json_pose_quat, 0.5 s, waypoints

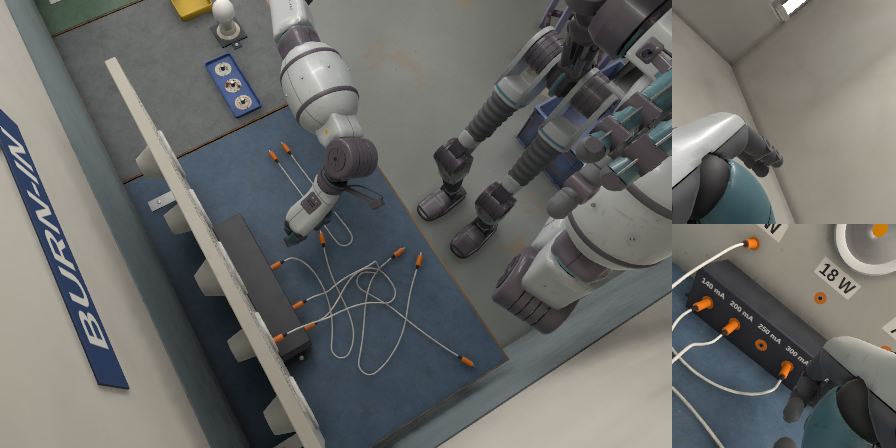R 689 -68 870, 0 -5 -100, 100 -5 0, 7, tips 24 39 133, 26 78 135, 9 54 93. L 641 270 1645, 96 -6 -27, -27 2 -96, 119, tips 21 14 152, 30 -130 154, 6 -130 154. Base. Camera 912 284 2021, -23 -27 -94, -79 62 2
{"right": {"position": [0.689, -0.068, 0.870], "rotation": [0.018, 0.724, 0.689, -0.019], "gripper": 0.007, "thumb": [0.024, 0.039, 0.133], "index": [0.026, 0.078, 0.135], "middle": [0.009, 0.054, 0.093]}, "left": {"position": [0.641, 0.270, 1.645], "rotation": [0.416, -0.543, 0.582, -0.440], "gripper": 0.119, "thumb": [0.021, 0.014, 0.152], "index": [0.030, -0.130, 0.154], "middle": [0.006, -0.130, 0.154]}, "base": [0.000, 0.000, 0.000]}

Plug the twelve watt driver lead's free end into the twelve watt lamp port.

{"right": {"position": [0.656, -0.070, 0.853], "rotation": [-0.001, 0.890, 0.457, -0.001], "middle": [0.009, 0.054, 0.092]}, "left": {"thumb": [0.021, 0.013, 0.152]}}
